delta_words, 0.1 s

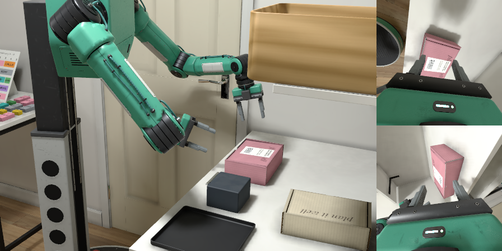R 77 620 1553, 93 37 -6, -37 93 2, 70. L 256 569 1682, 23 97 -11, 93 -25 -26, 70. Base. Camera 749, 0 34 94, 100 -1 0

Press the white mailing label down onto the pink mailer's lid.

done
